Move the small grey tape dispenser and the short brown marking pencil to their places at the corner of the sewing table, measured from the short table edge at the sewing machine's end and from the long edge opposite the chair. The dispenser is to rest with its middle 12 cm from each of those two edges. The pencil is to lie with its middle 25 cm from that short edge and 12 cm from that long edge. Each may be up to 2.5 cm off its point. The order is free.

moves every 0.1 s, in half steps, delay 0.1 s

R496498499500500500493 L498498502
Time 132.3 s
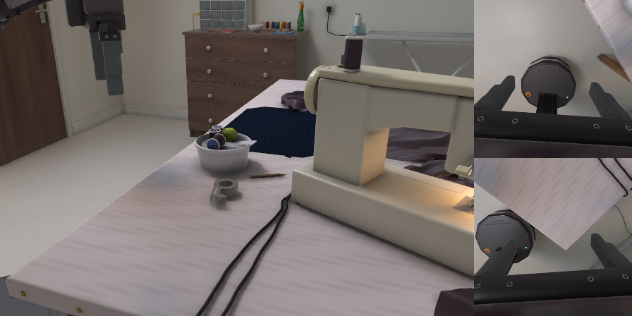C522 R451534405500600500543500410110e397425370 L419535522500600500543500410110e334512532

R494510499501498496500
R492530497503494492485
R491560495506488489500
R491588493508480487492 L496500499
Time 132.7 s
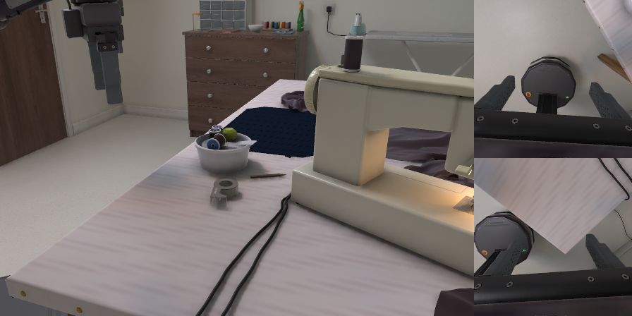C522 R450541404505600502548500412095e397427369 L419535523500600500543500410110e335512532

R507596507508476487500
R528586529508476485500
R546566545508476489493e476666500
R561536564503476494500e497662532
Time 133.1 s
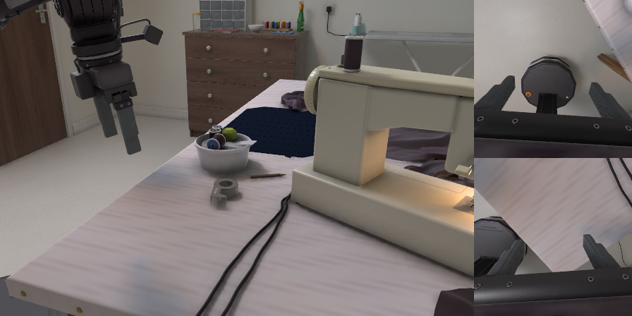C522 R456561409512599510563500422080e393454367 L419535522500600500543500410110e335512532

R570514582500474498494
R578500587500472498500
R578494587500472500500
R578492583500472500500
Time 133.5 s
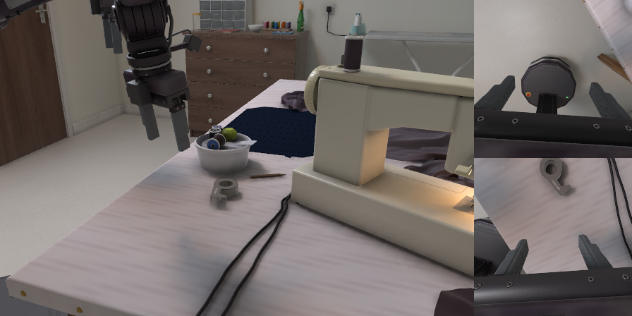C522 R473563427510599514578501437074e403477383 L419536523500600500543500410110e335512532

R577492581500474498500
R570492573500478498500
R558492559500482498500
R540494541498490498500
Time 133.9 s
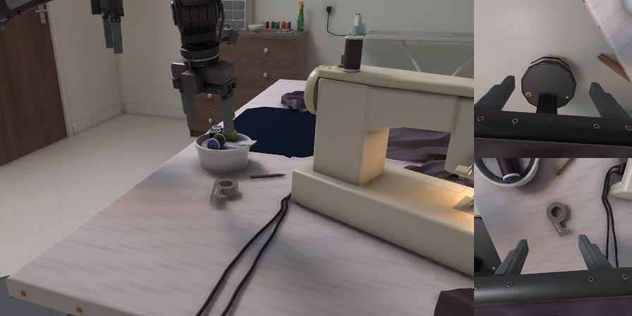C522 R489562443508598516588501452074e417479403 L419535523500600500543500410110e334513532

R521496523
R507496509
hold
hold
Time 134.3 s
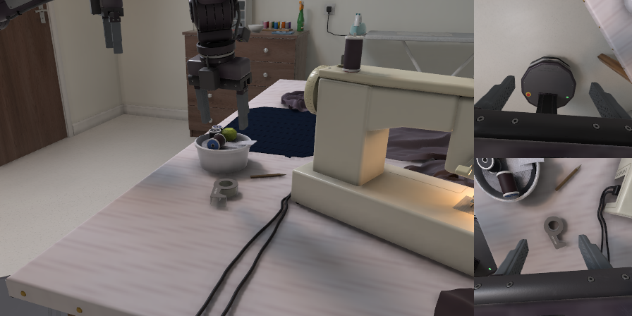C522 R493562446508599515588500453074e419478408 L419535522500600500543500410110e334513532

R496498501500500500500 L498498502
hold
hold
hold
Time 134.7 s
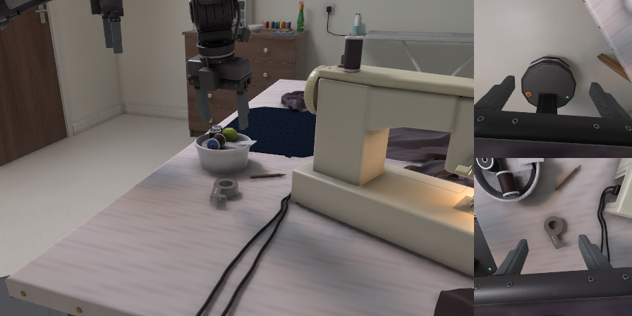C522 R493562446508599515588500453074e420478408 L419535523500600500543500410110e334512532

R496496499
R494496499
R492496501
R494496501
hold
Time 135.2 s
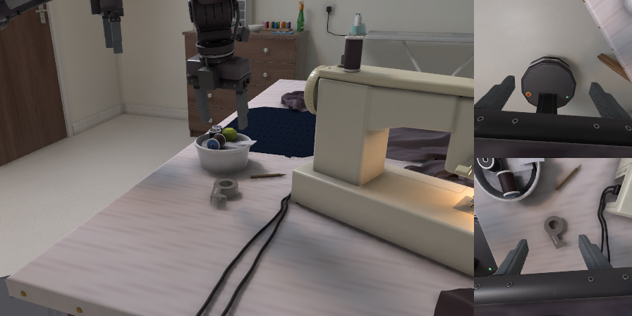C522 R492561446508599515588500453074e419478408 L419535522500600500543500410110e334512532

hold
hold
R496502499 L496504501
R496514499e503514507 L496516501e504514499
R496530501e503532507 L498530500e506532499
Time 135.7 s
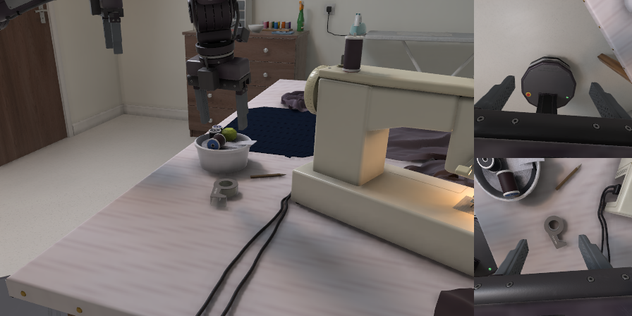C522 R492563446508599515588500453074e419480408 L419537523500600500543500410110e334514532

R496542501e503542507 L498542500e506540499
R498548502e502542510 L498550502e502540500
R498544500e503540509 L498548502e502540500
R496538499e503540507 L496540501e504540499
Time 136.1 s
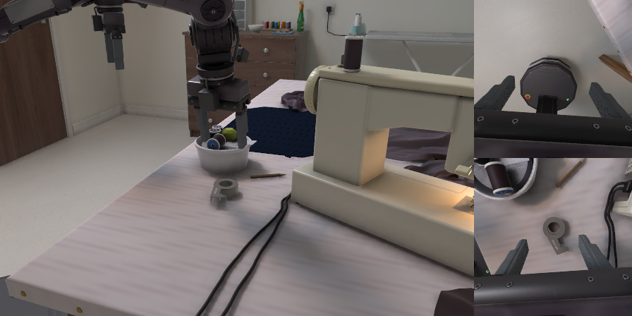C522 R492574446508599515588500453074e419489408 L419548523500600500543500410110e334523532

R496536501e503540507 L496538499e504540499
R496536501e503540507 L498538500e506538499
R498536502e503538507 L498538502e506538501
R498534500e503538505 L498534502e506538501
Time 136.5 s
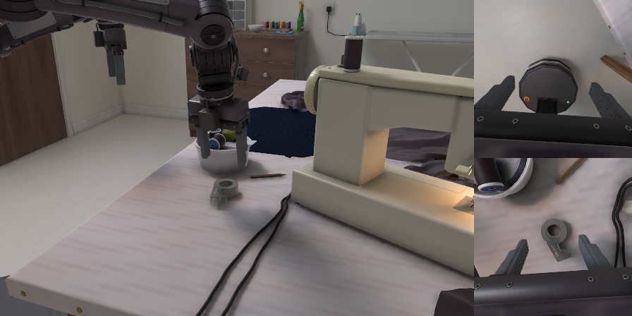C522 R492583446508599515588500453074e419498408 L419557522500600500543500410110e334532532

R498524500e504536503 L498526502e508538499
R496508501
L496500499
hold
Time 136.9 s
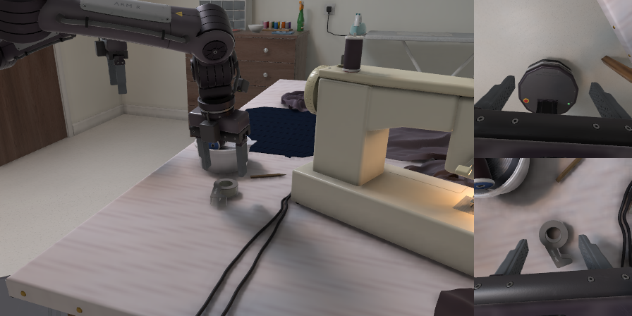C522 R492586446508599515588500453074e419503408 L419560522500600500543500410110e335537532

hold
hold
R500516502
R501534504
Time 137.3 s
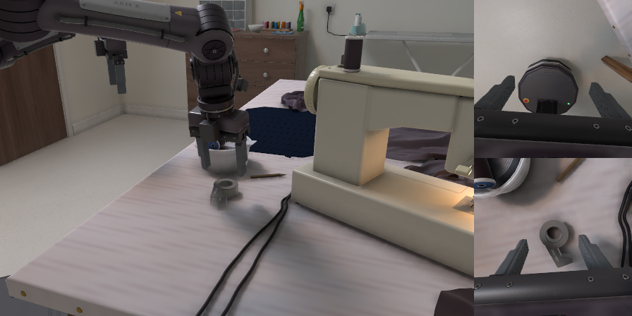C522 R492588446508599515588500453074e419503409 L419560522500600500543500410110e334537532

R499542504
R497540504
R498532502
R498520502
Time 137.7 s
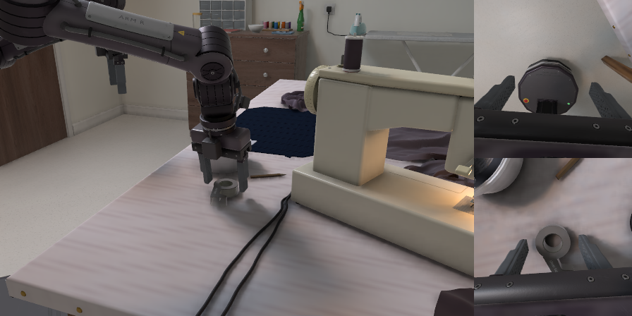C522 R493597447508599515588500453074e420505414 L419560522500600500543500410110e334537532

R496508499
hold
hold
R496496499500500500470
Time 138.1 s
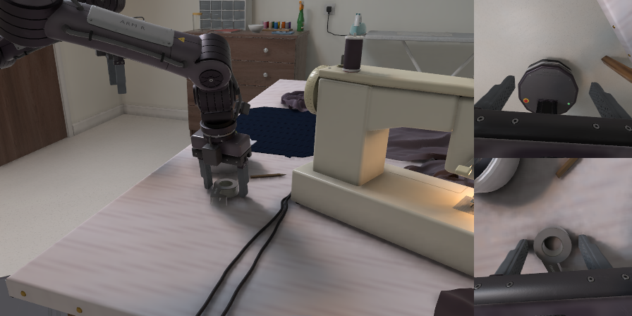C522 R493598447508599515588500453074e420506414 L419560522500600500543500410110e334537532

hold
hold
R496498501
hold
hold
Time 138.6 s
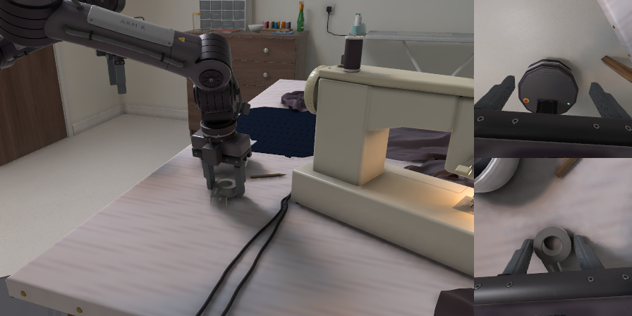C522 R493598447508599515588500453047e420506414 L419560522500600500543500410110e334537532

hold
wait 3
R494478499
R489460492
R469456465500508498500
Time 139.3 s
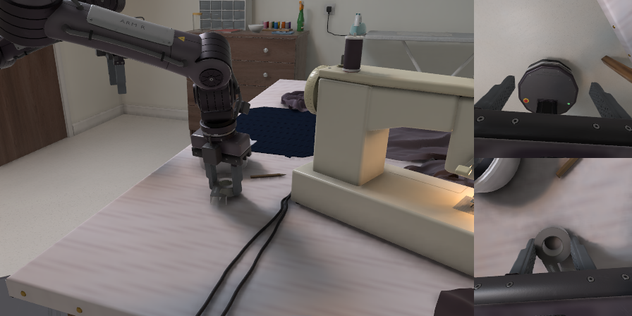C522 R492595447508599515588500453047e419505411 L419560522500600500543500410110e334537532

R447462437500518500500
R433476419502528500500
R430490414502534500500
R428498414500536500500
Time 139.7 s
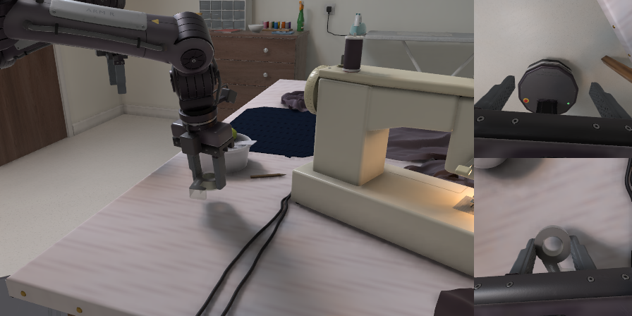C522 R481589432511598514580500439047e406504388 L419560522500600500543500410110e334537532

R430498416500536500500
R430498414500536500500
R432500415500536500500
R435506421500536500500
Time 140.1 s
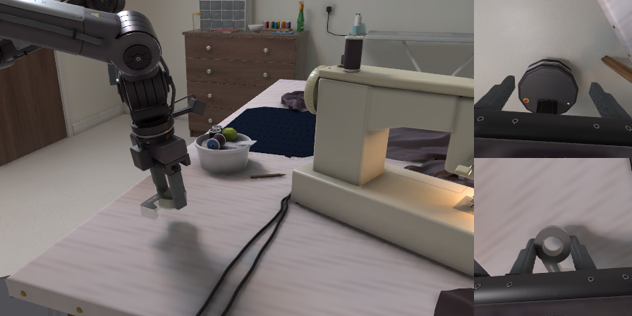C522 R466589413514598510560500420047e393492371 L419560522500600500543500410110e334537532

R442514430500534502500
R455526449500526502500
R471534467500518500500
R484532483
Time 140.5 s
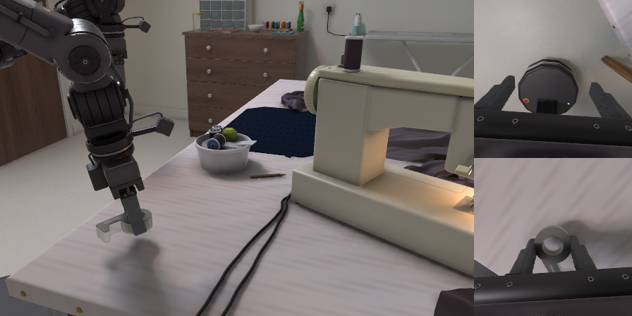C522 R455594400516599507540500408047e390482366 L419560522500600500543500410110e335537532

R493522495
R496510501500500500500
hold
hold
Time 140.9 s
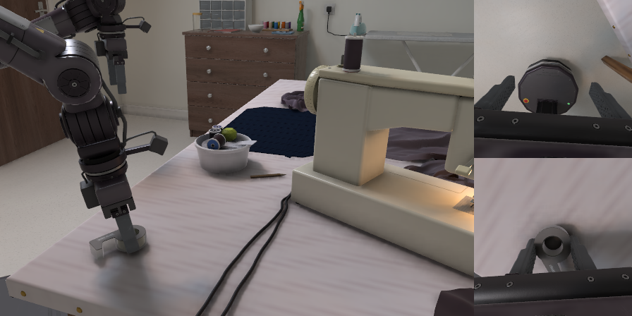C522 R454598399516598507538500407047e389485366 L419560522500600500543500410110e335537532

hold
R496498499500500500525
hold
hold
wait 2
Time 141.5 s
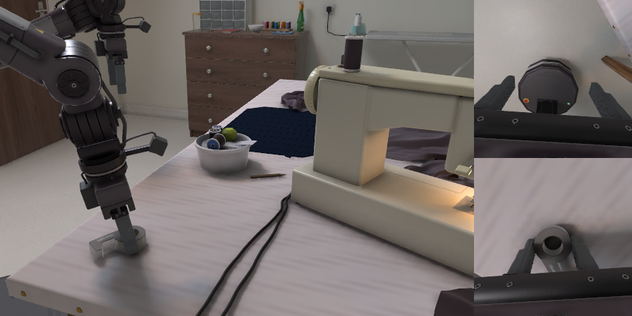C522 R454598398516599507538500407065e389485366 L419560522500600500543500410110e335537532

hold
hold
hold
R498488502
R498468502
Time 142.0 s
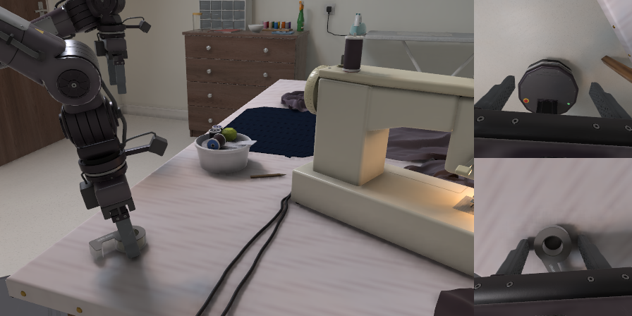C522 R454597399516599507538500407072e389484366 L419560522500600500543500410110e335537532

R508448511
R525436532
R544442553501502496500
R560464570501504494500
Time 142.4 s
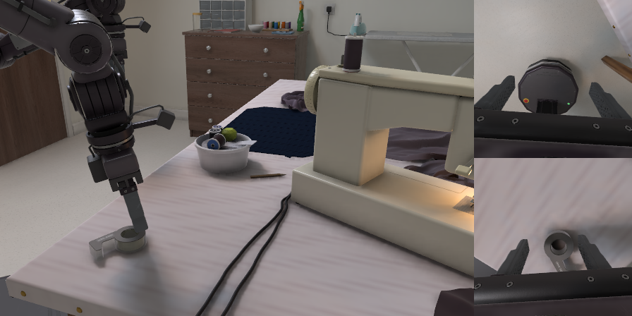C522 R460586405517598507537500407072e392482367 L419560522500600500543500410110e335537532

R569484581503506492491
R572492586506508489500
R572494586504508486483
R574494584504508486500
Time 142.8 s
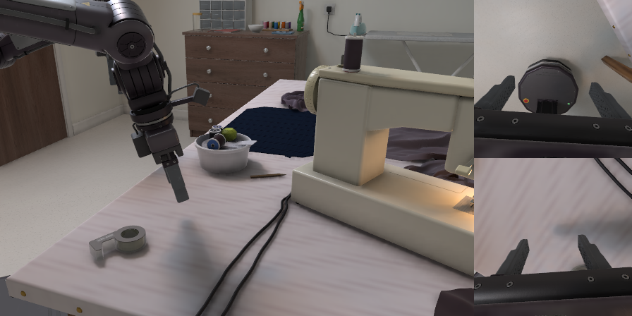C522 R477584423525597509532500405062e397501378 L419560522500600500543500410110e335537532

R574496584504508486484
R572496582504508486500
R570496582504508484491
R572496582504508484500
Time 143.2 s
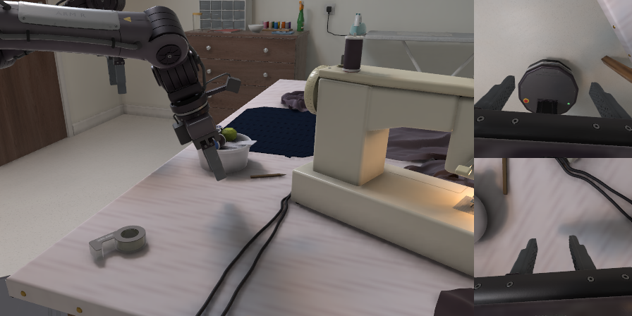C522 R494583442535593510527500404037e406510394 L419560522500600500543500410110e334537532

R572496582502510486492
R572496582502510486500
R567500577502508486500
R558506568502506486500
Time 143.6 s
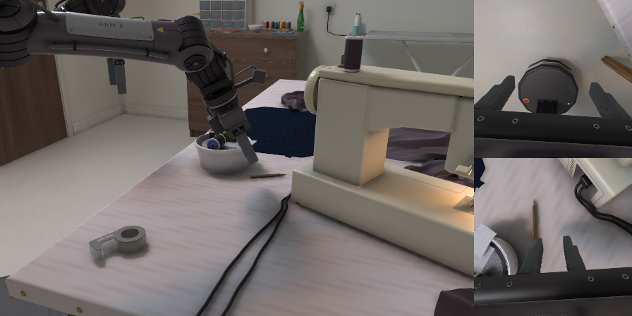C522 R510583460544589509520500402029e414512411 L419560523500600500543500410110e334537532

R543512549502506488500
R523518524
R507518507
hold
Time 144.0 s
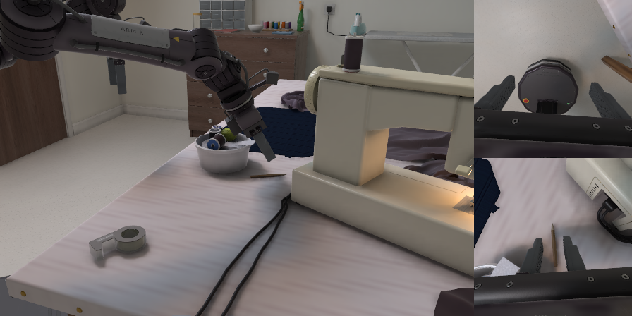C522 R517587467548587508518500402029e417512421 L419560522500600500543500410110e334537532

hold
hold
hold
R498512500
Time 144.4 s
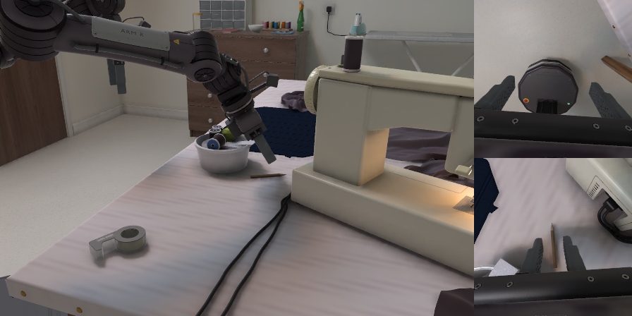C522 R517588467549587508518500402029e417512421 L419560522500600500543500410110e334537532

R500528500500498498500
R498534500
R498534500
R496526501
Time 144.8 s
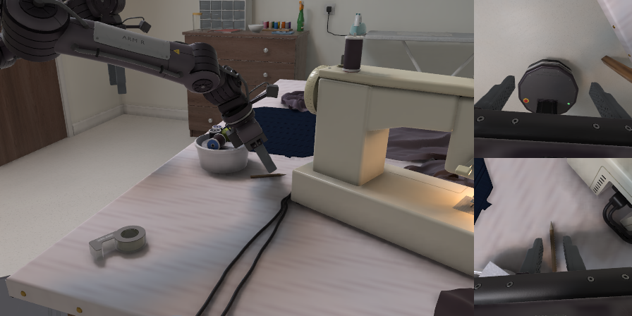C522 R518595467549587509518500402029e417513425 L419560522500600500543500410110e334537532

R496516499
R496506499
hold
hold
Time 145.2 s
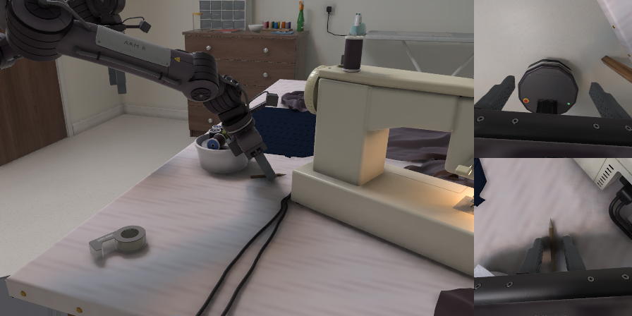C522 R518598467549587509519500402029e417513426 L419560522500600500543500410110e334537532

R496498499500500500478
hold
hold
hold
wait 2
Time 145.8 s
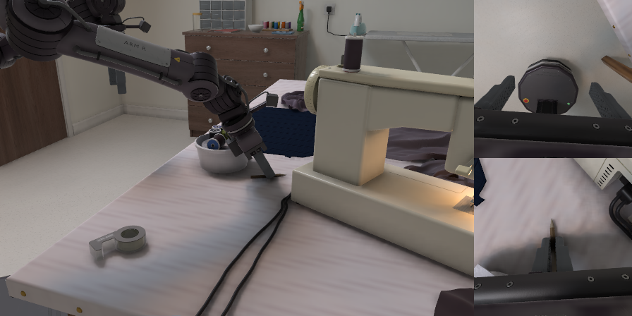C522 R517598467549587509519500402007e417513427 L419560522500600500543500410110e334537532

hold
R496496499500500500497
hold
hold
R496496501
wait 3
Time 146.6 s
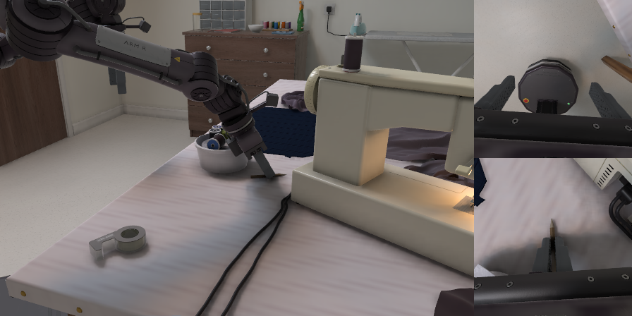C522 R517598467549587509519500402006e417513426 L419560522500600500543500410110e334537532

R496478499
R491458495
R467450477e488502435
R440452458
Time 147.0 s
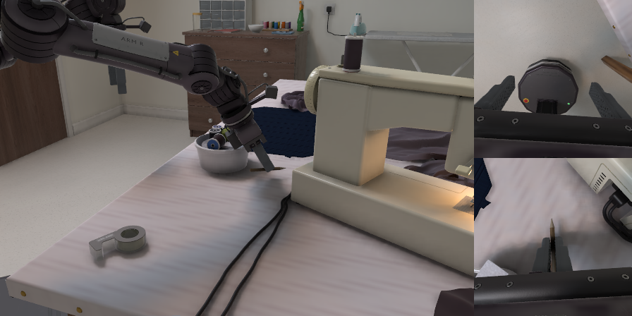C522 R515591465549587509518500402006e415513418 L419560523500600500543500410110e334537532

R422468444
R415484436
R413494434
R413498434
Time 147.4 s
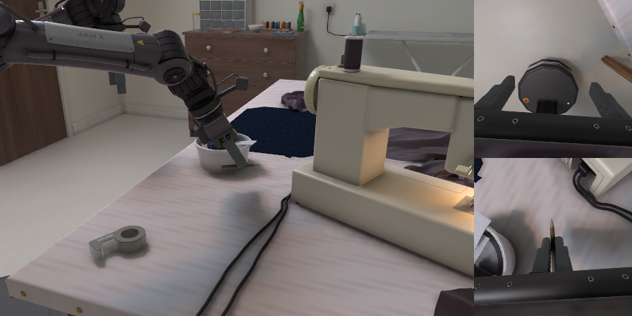C522 R497586451549587509518500402006e404513395 L419560522500600500543500410110e334537532

R411500436e452464414
R411500436e456450418
R413500434e459438425
R415504436e468426434
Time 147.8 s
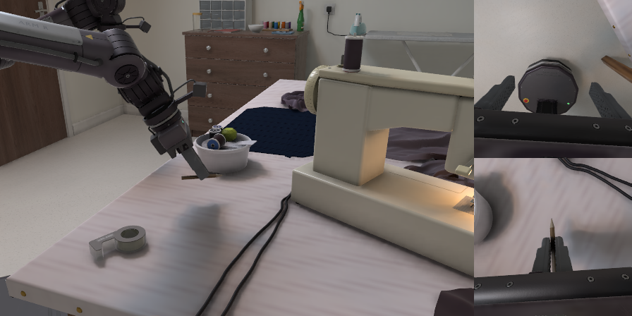C522 R478587437549587509519500402006e393502376 L419560522500600500543500410110e335537532

R422512444
R434522454
R455534467
R472540482
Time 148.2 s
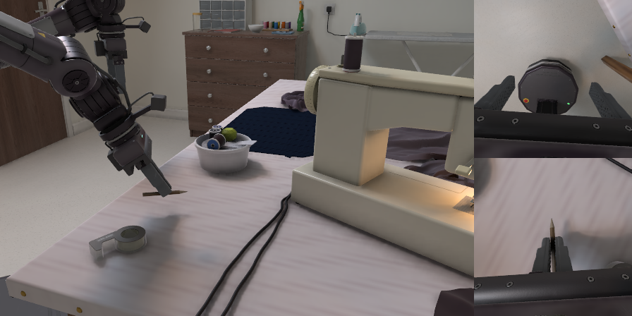C522 R464592426549587509519500402006e389490368 L419560522500600500543500410110e335537532

R487534492
R494524499
R498512502
hold
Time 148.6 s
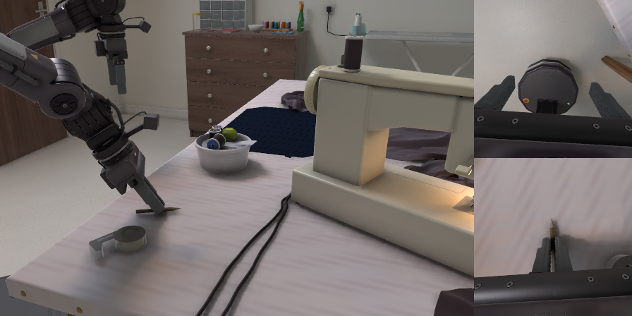C522 R462598425549587509519500402006e388494369 L419560522500600500543500410110e335537532

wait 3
R500496500
R500496498
R500498498
hold
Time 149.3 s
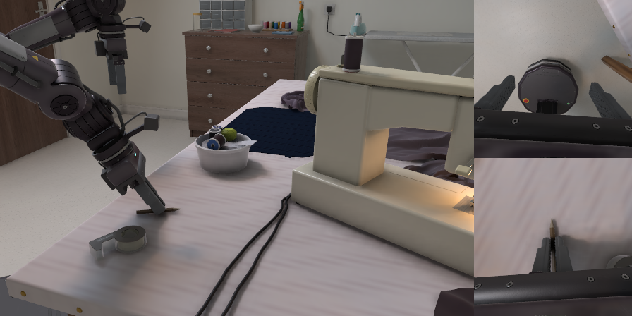C522 R462598425549587509519500402006e388494369 L419560522500600500543500410110e335537532

R498498502
hold
R498498502500500500519
hold
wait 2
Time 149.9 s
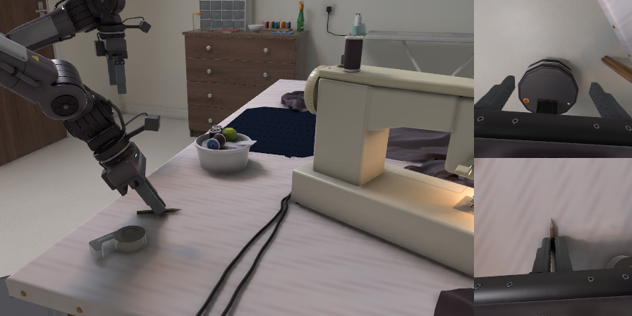C522 R463598425549587509519500402006e388494369 L419560522500600500543500410110e335537532

hold
hold
hold
hold
R498486500
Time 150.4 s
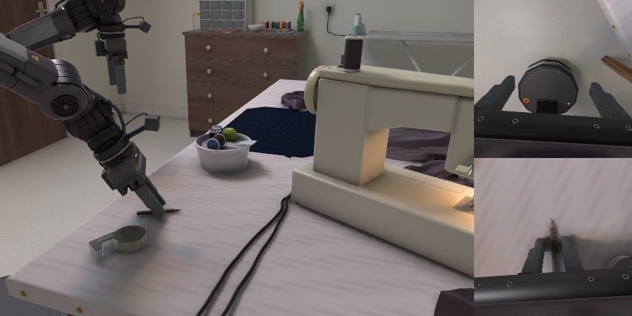C522 R463598425549587509519500402025e388494369 L419560522500600500543500410110e335537532

R496468499
R492442501500500500539
R482416501
R469406501500500500540
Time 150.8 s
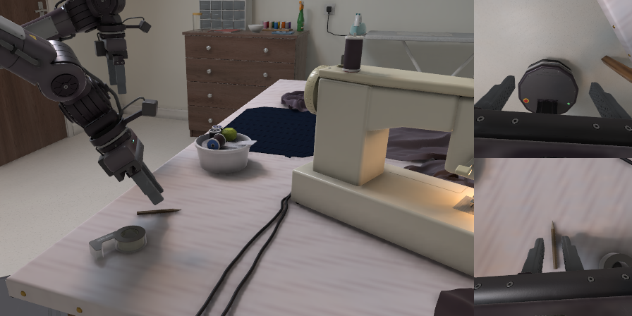C522 R461586425549587509518500402026e391481366 L419560522500600500543500410110e335537532

R459416506500500500540
R461436506500500500540
R469458501500500500540
R482476501500500500540
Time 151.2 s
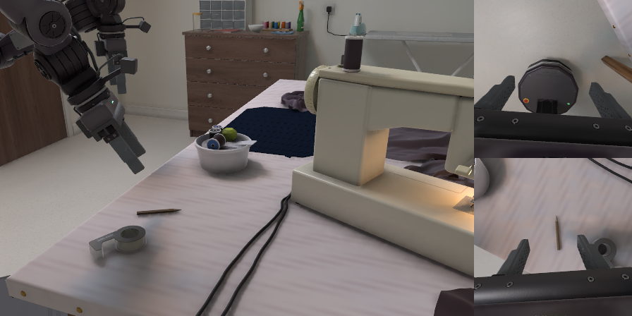C522 R453571426549587509518500402084e398455370 L419560523500600500543500410110e335537532

R492490501
hold
hold
hold
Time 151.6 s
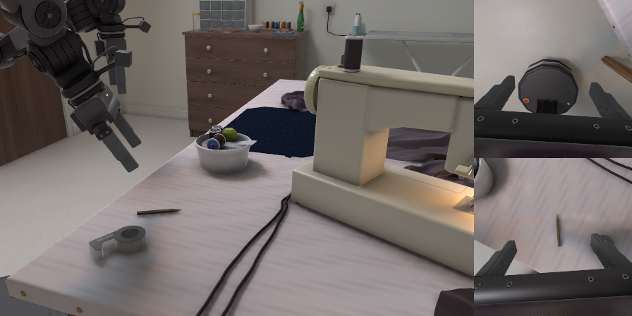C522 R453570426549587509518500402110e399454370 L419560522500600500543500410110e335537532

hold
hold
hold
hold
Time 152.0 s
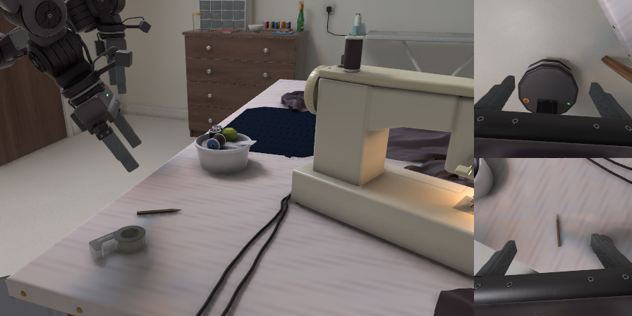C522 R453570426549587509518500402110e399454370 L419560522500600500543500410110e335537532

hold
hold
hold
hold
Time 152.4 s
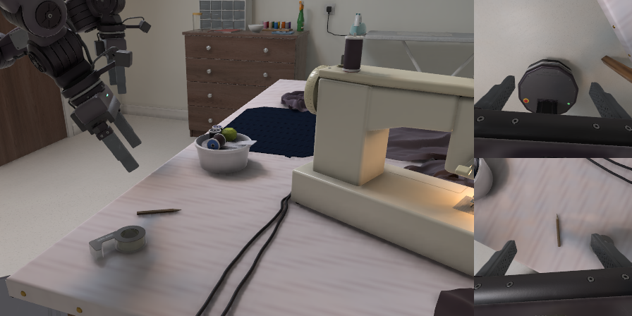C522 R453570426549587509518500402110e399454370 L419560522500600500543500410110e335537532

done
